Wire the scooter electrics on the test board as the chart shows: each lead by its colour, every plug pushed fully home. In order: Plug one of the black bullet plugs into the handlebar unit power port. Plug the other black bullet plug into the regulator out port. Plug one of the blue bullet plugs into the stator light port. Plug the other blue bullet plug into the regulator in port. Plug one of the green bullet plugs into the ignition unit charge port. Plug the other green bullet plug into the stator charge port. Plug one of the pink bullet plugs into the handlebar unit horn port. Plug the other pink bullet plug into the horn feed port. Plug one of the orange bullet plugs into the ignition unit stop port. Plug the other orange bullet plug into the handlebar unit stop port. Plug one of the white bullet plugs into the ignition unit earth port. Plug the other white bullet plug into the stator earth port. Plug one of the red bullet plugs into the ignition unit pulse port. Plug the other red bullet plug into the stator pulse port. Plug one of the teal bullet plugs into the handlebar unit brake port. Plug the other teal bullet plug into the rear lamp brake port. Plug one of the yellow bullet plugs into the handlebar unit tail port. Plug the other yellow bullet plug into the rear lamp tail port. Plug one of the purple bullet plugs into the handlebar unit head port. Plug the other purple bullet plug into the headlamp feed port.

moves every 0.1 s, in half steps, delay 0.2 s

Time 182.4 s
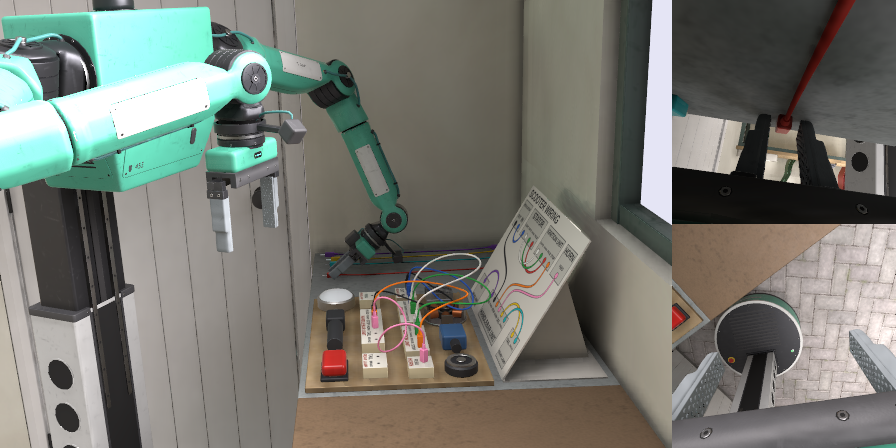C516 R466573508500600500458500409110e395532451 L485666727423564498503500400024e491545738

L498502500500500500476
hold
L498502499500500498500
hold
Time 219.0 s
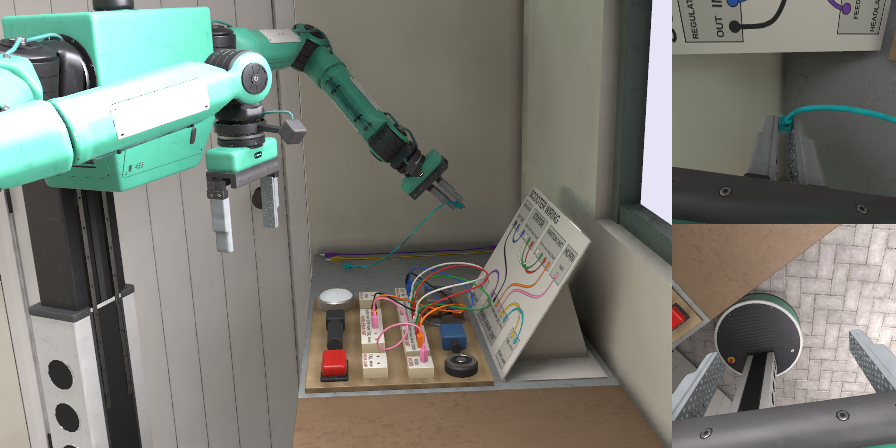C516 R466573508500600500458500409110e395532451 L559614686571571500430571506011e480523750

L429498390459460502500e581514444
L428498388460460504500e588522430
L427500391460460504500e589528420
L425500391460460504500e585540411
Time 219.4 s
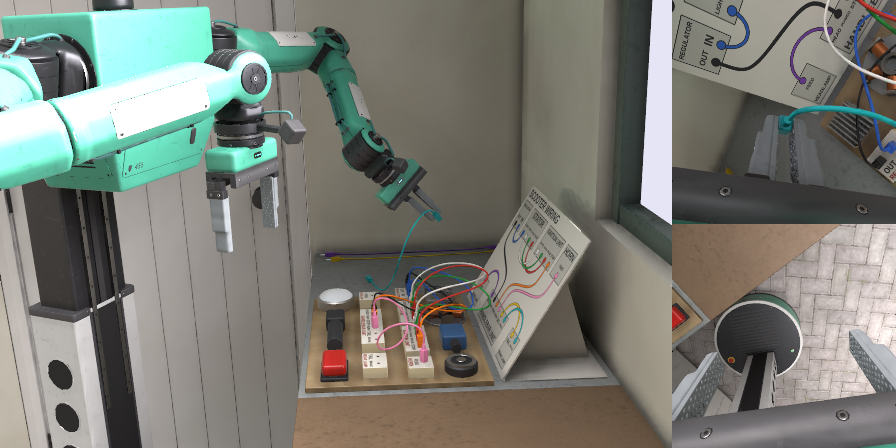C516 R466573508500600500458500409110e395532451 L544614662570572500433565464011e496527738

L427498391459460502500e582548399
L427504393461460502500
L430510396462460503500
L437528405460458504500e541582393
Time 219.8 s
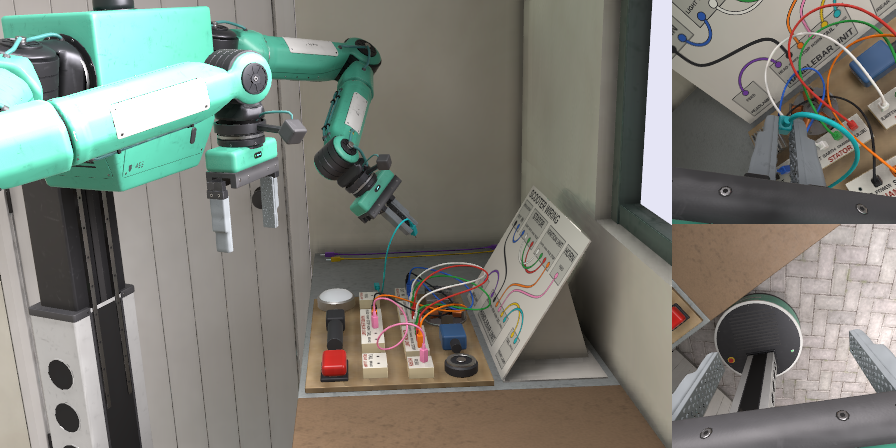C516 R466573508500600500458500409110e395532451 L528614638568573500448547429011e513537717

L444550419461458502500e523588401
L454574433461460502500e500594419
L462592446464462503500e483594440
L469598460468468504500e474584455
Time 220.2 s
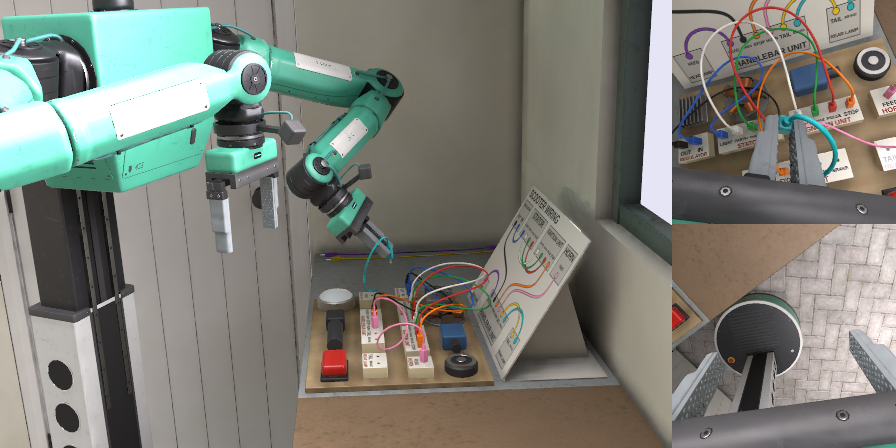C516 R466573508500600500458500409110e395532451 L516622618566575500474523406011e518557696

L478592470476474502500e473568468
L487578483484484500500e478550479
L492558492490492501500e484532487
L496538499e490518494
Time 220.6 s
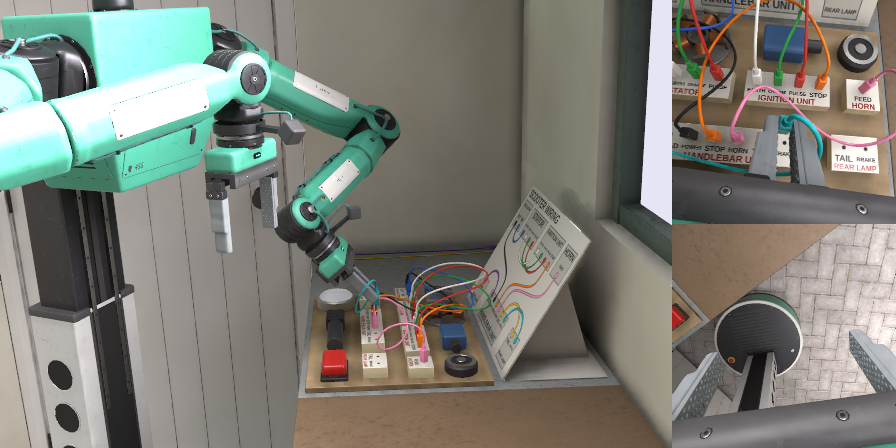C516 R466573508500600500458500409110e395532451 L510640610565576500495504400011e514570689

L498520500e495508495
L498508500
hold
hold
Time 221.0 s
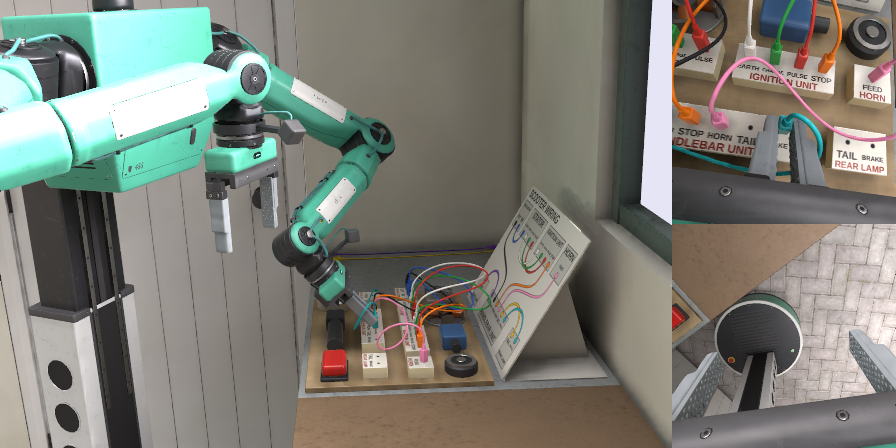C516 R466573508500600500458500409110e395532451 L509650609565576499499500400011e511575688

hold
hold
L501500504500498500500
L501500506
L501500504
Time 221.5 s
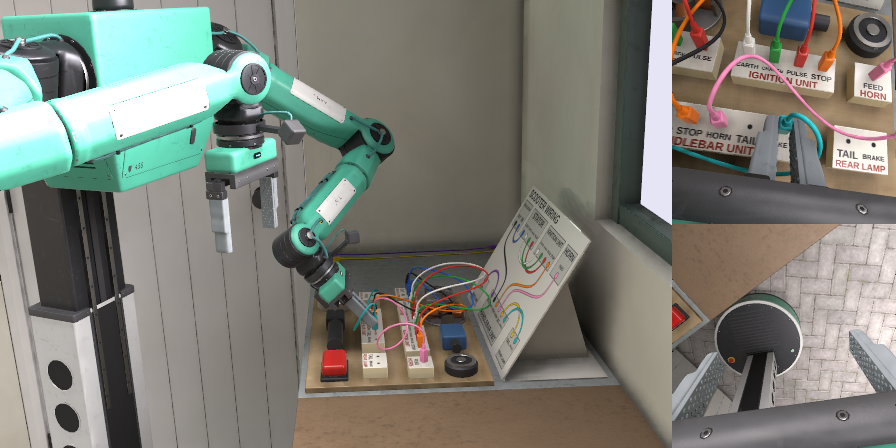C516 R466573508500600500458500409110e395532451 L509650609565576499499500400011e511575688

hold
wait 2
L497502503
L497508503
L497510503
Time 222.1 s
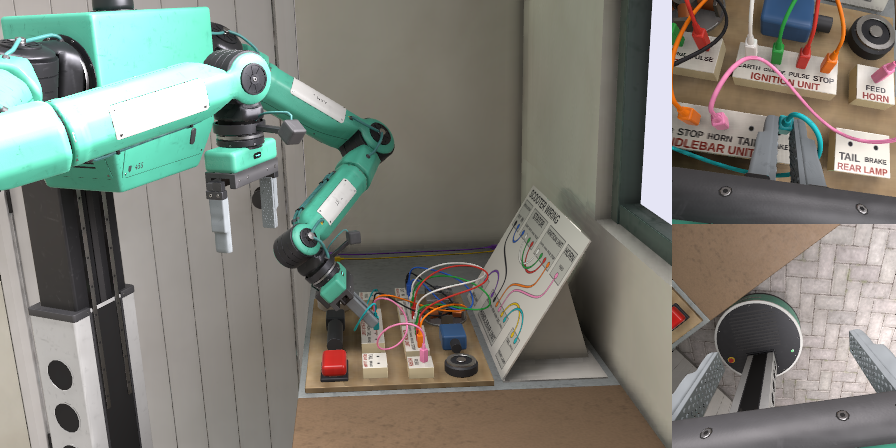C516 R466573508500600500458500409110e395532451 L510651609565576500500500400011e511575688

L499510502
L500510500
L500510500
L499510502
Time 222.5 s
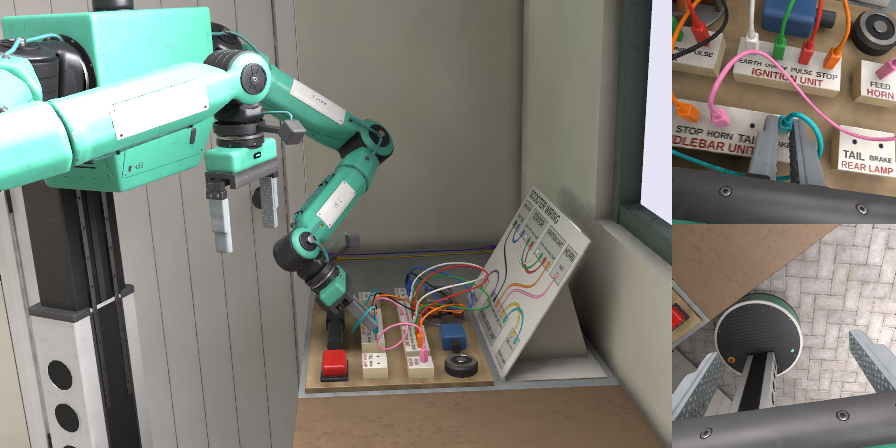C516 R466573508500600500458500409110e395532451 L509653610565576500500500400011e511576688

L499512502
L499512502
L499512502
L499516502
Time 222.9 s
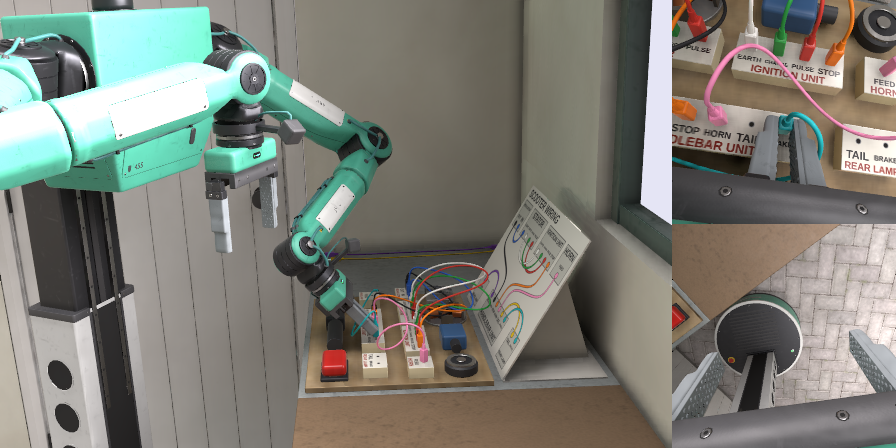C516 R466573508500600500458500409110e395532451 L509655610565576500500500400011e510577687

L500520502
L500520502e500500494
L500500502500500500500
hold
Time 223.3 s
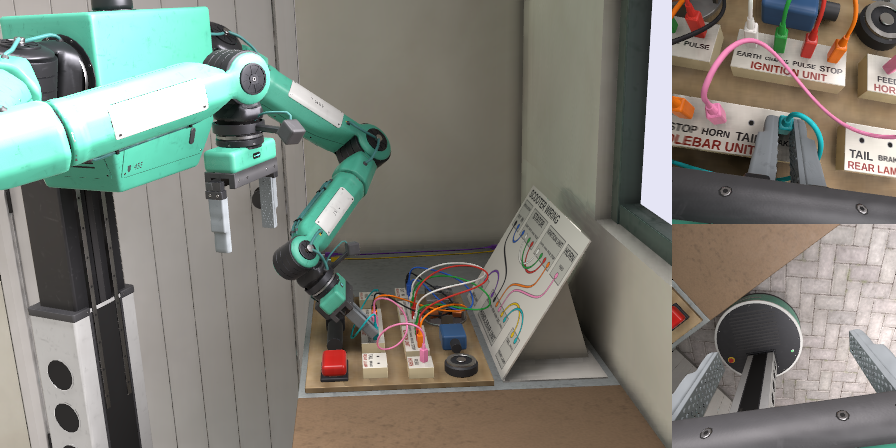C516 R466573508500600500458500409110e395532451 L509656610566575500500500400011e509578687

hold
hold
hold
hold
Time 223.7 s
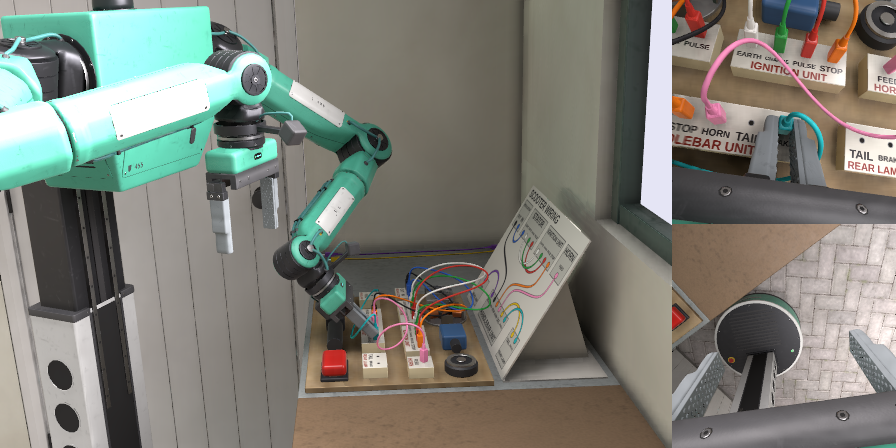C516 R466573508500600500458500409110e395532451 L509656610565576500500500400011e510577687

L499498502499502502500
L499496502
L498496500500500500500
hold
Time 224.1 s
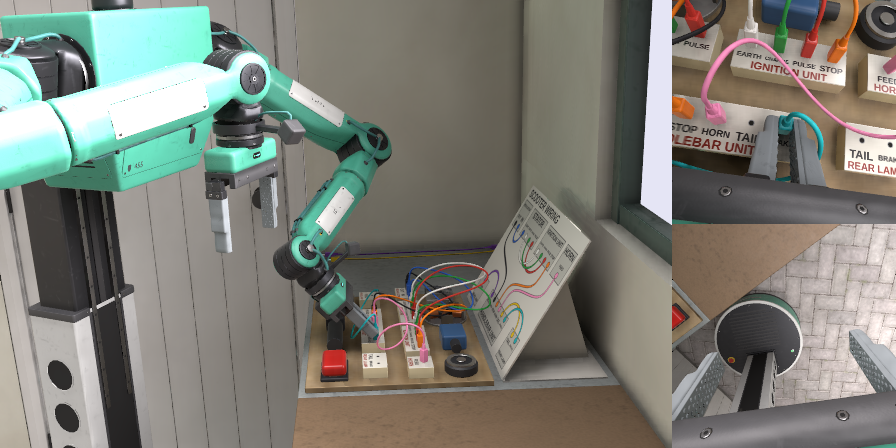C516 R466573508500600500458500409110e395532451 L509656610564576499499500400011e510577688

hold
L498498500500500500500
hold
hold
hold
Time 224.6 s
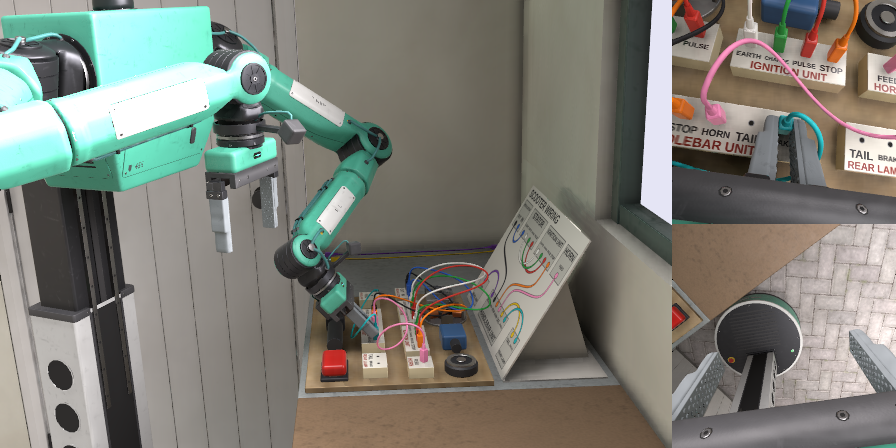C516 R466573508500600500458500409110e395532451 L509656610564576500499500400011e510577687

L499498502500500500514
L499498502500500500507
hold
hold
L498498500
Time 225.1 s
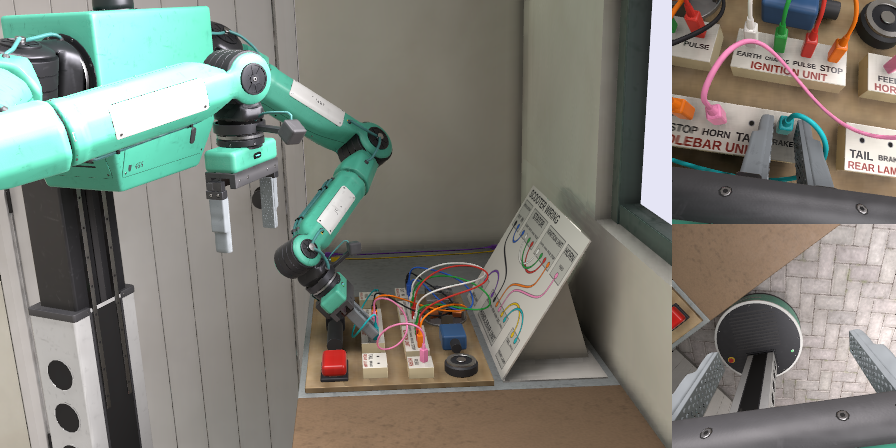C516 R466573508500600500458500409110e395532451 L509656610564577500499500400018e510577687

L494492501
L490484502500500498500
L483470504
L474458504502502501500
L472438513514508505500e519474501
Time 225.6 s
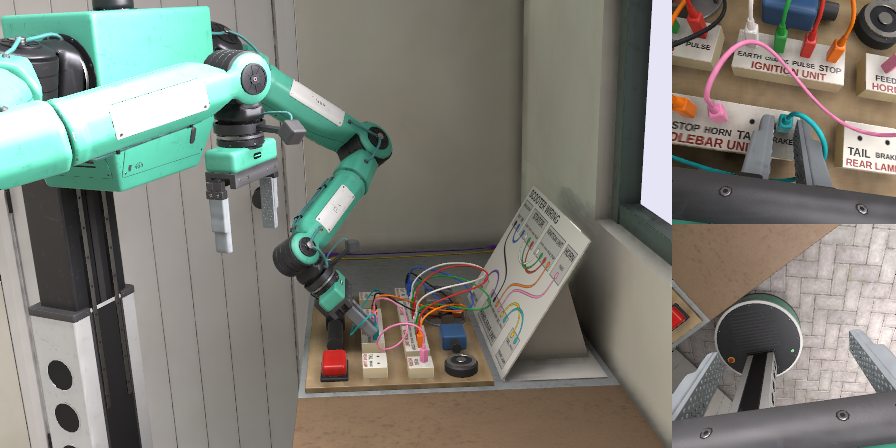C516 R466573508500600500458500409110e395532451 L508654610565576500499500400018e510577688

L475420523523516509506e528458503
L482404535534526512500e534440512
L492394549546534517500e538422519
L499396562551538522500e534412529
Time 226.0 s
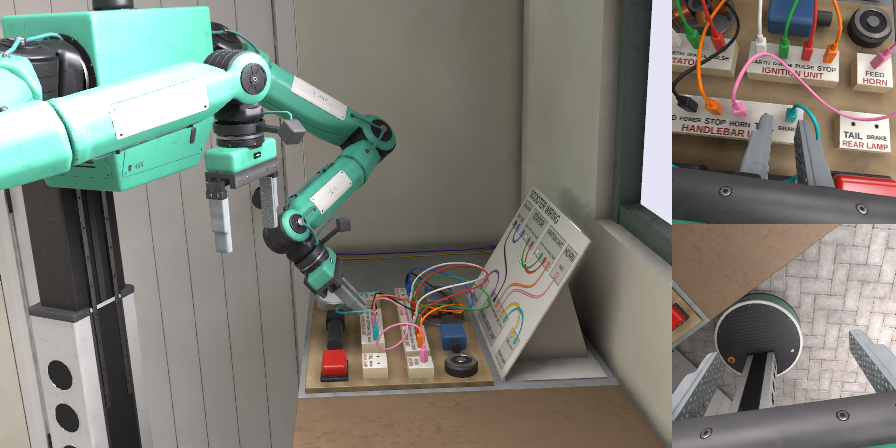C516 R466573508500600500458500409110e395532451 L503639613561579503490512401024e515568690

L502406574552540526500e527406541
L508428589553542530500
L513450602552544532500
L516476613550544535500
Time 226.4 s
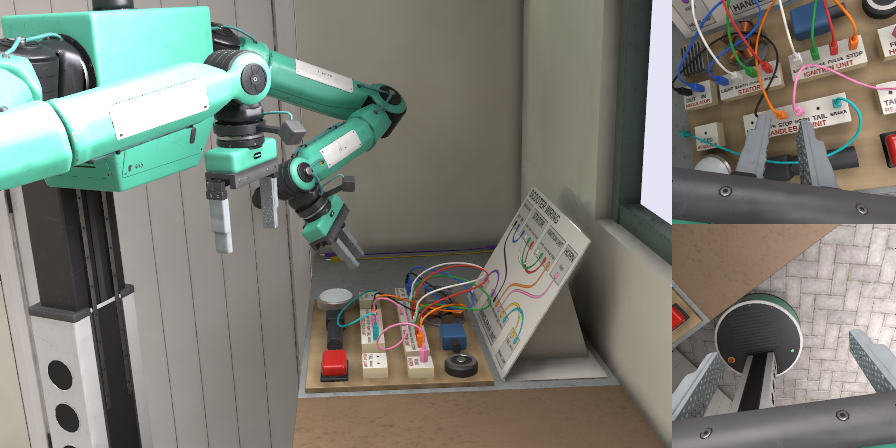C516 R466573508500600500458500409110e395532451 L503618627550585516458540419024e520549699

L518500621546544536500e463434590
L518528613543544539500e463452573
L515550599541544539500e473472548
L512574581539546542500e489496515
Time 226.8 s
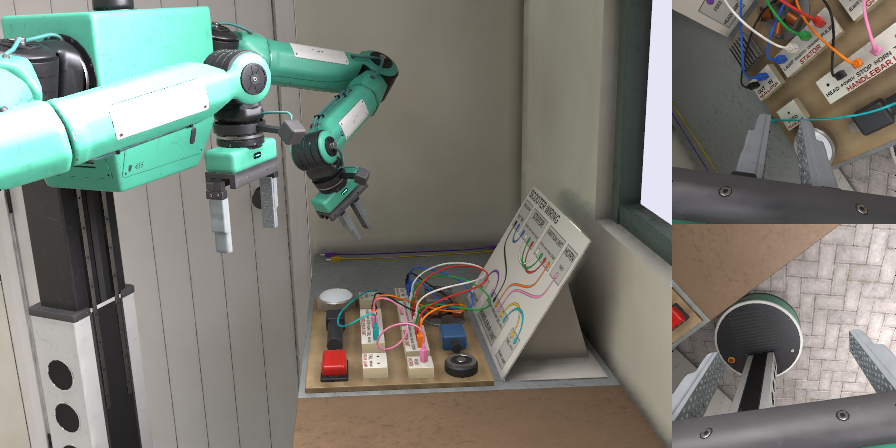C516 R466573508500600500458500409110e395532451 L507615651536588532424547455024e513535718

L509594568538546544500
L509606560534542545500
L506606556529538542500e506544476
L504592550523530533500e501546481
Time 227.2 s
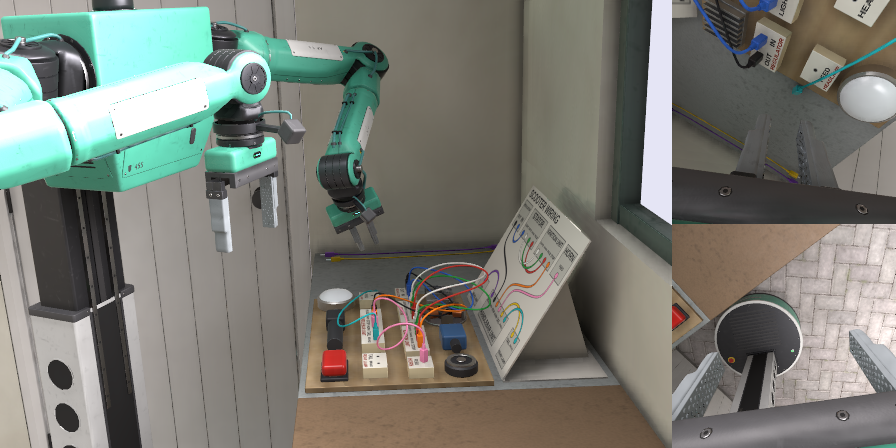C516 R466573508500600500458500409110e395532451 L509630666523586545405530491024e512535720

L503574545515522525500
L503550530508514516500
L501530520
L499514511500502502500
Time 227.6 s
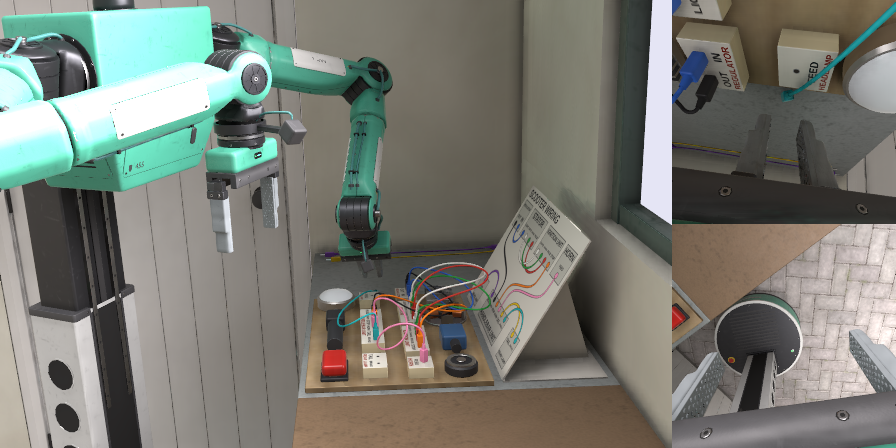C516 R466573508500600500458500409110e395532451 L511652678512582557402502518024e513545715

hold
hold
hold
hold
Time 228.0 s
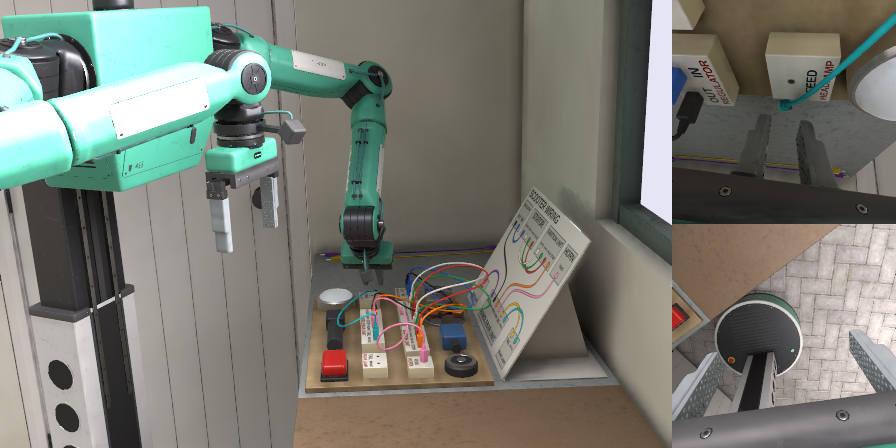C516 R466573508500600500458500409110e395532451 L511655680511581557402500520024e512545715

L500498498
hold
L498498499
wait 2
L498504507496496491500
L497510513489492480500
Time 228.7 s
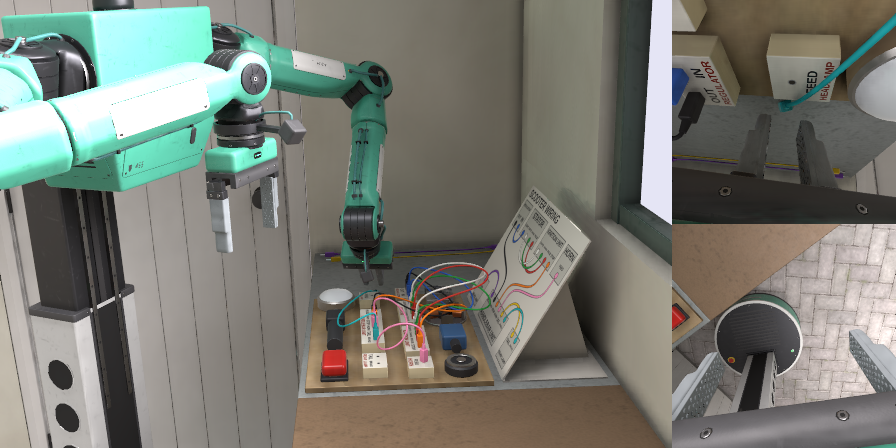C516 R466573508500600500458500409110e395532451 L511655680511581557402500520024e513545715

L495516522482490469500
L494522526477488467500e459510550
L498524525483490473500e464516538
L502522518490494484500e482512517
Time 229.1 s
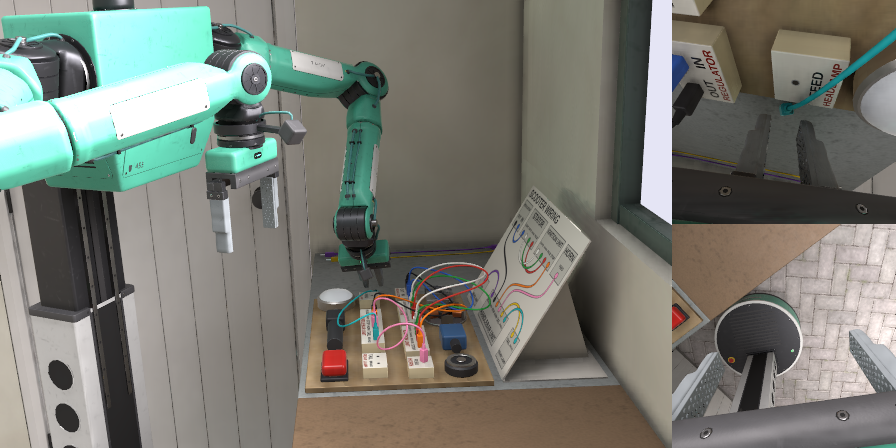C516 R466573508500600500458500409110e395532451 L511658683522584550402517513024e507547722

L506516509e495506503
L505512505e500502500
Le503500497
hold
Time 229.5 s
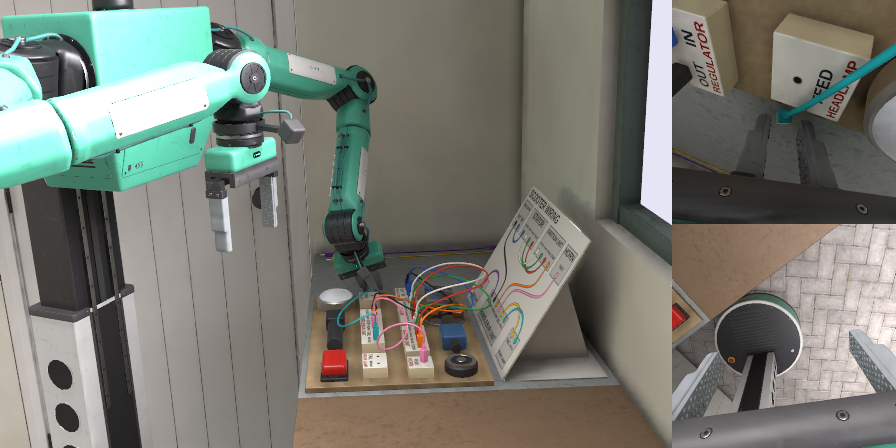C516 R466573508500600500458500409110e395532451 L512662687528584546404528508024e504548725

L496498501
hold
hold
hold
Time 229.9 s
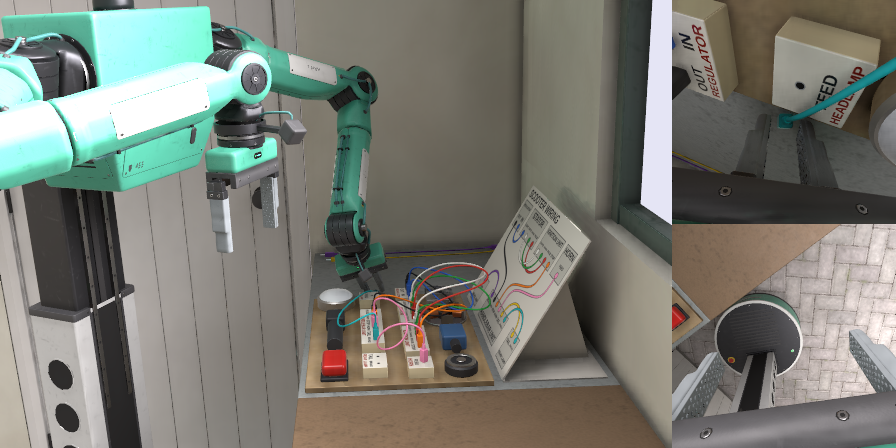C516 R466573508500600500458500409110e395532451 L512663687528584546404528508024e504548724

hold
L500502500
L500504500
L500504500
L500502500
hold
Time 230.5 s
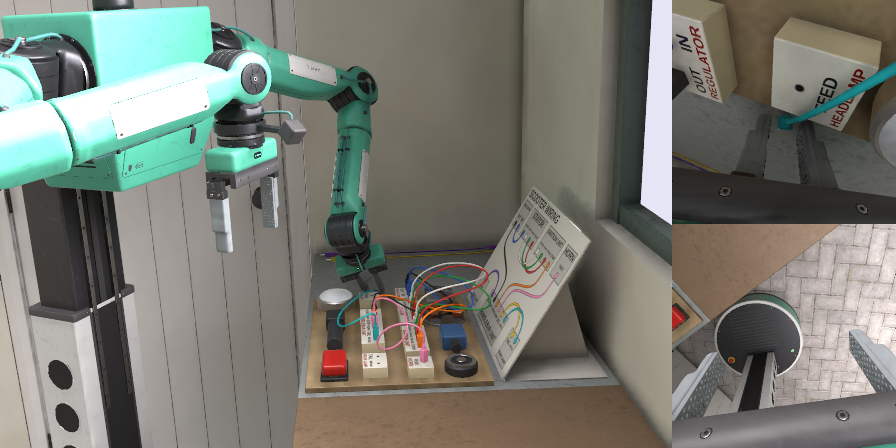C516 R466573508500600500458500409110e395532451 L512664687528584546404528508024e505549724

hold
L498498500500500500476
hold
hold
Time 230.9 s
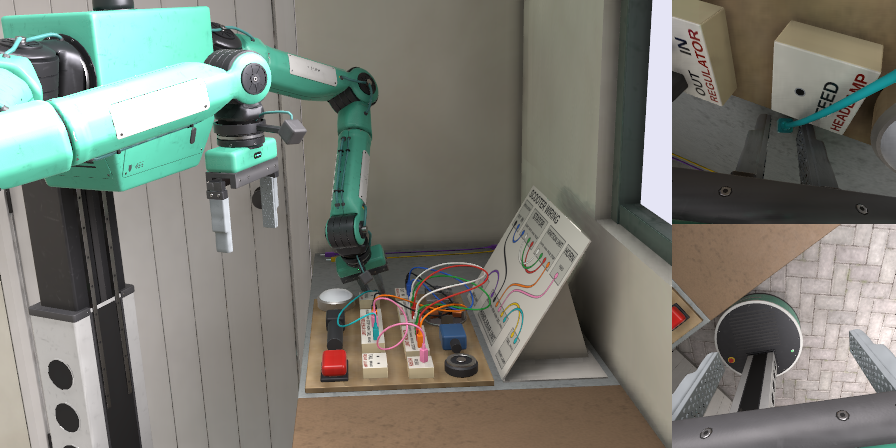C516 R466573508500600500458500409110e395532451 L513664687528584546404527508015e505549724

hold
hold
hold
L496492499
L495480495
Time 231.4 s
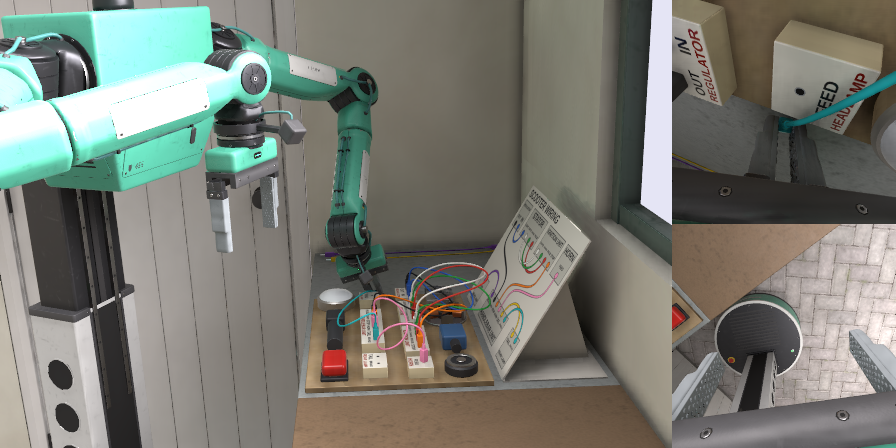C516 R466573508500600500458500409110e395532451 L513664687528585546404527508011e505549724

L493464487495492497500
L493448479488484495500
L491434471479470491500
L488422462472456488500
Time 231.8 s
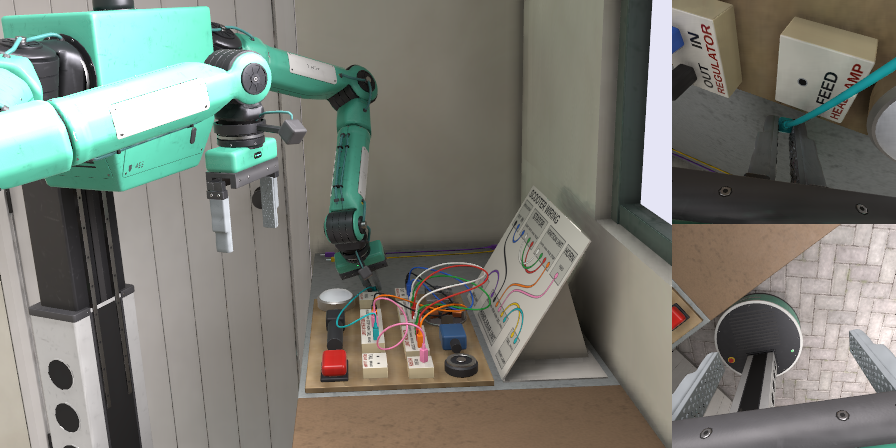C516 R466573508500600500458500409110e395532451 L512659685527585544404529503011e503546727

L488416453466444488500
L489414447462436489500
L488414445463430491500e484462525
L488414445464428495500
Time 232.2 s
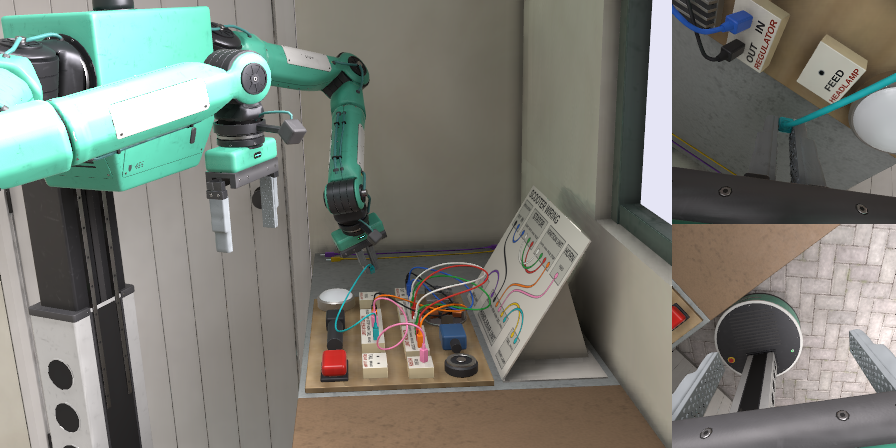C516 R466573508500600500458500409110e395532451 L510642676521592534413533463011e498538735

L488416443467428498500
L487420441469428500500
L487434431471432501500
L486450419474438504500
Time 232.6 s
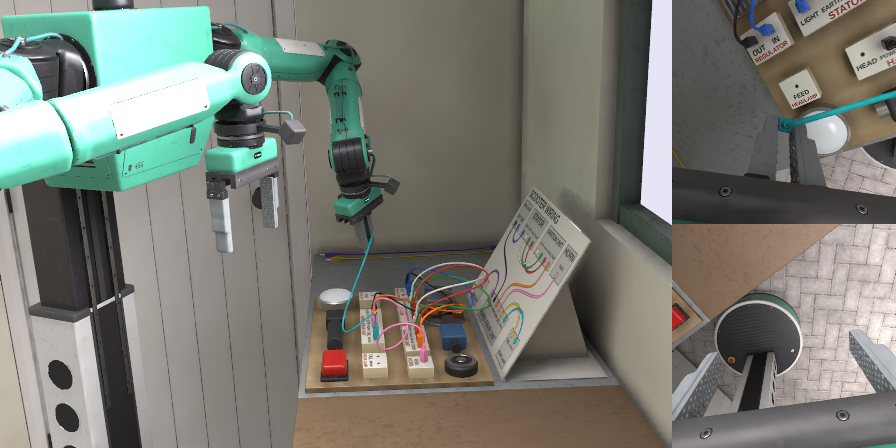C516 R466573508500600500458500409110e395532451 L508624663510598517447520417011e495532739

L484468403481448507500
L481482391485458506500e566528428
L479494384490470502500e576534409
L480498379494482501500e576540392
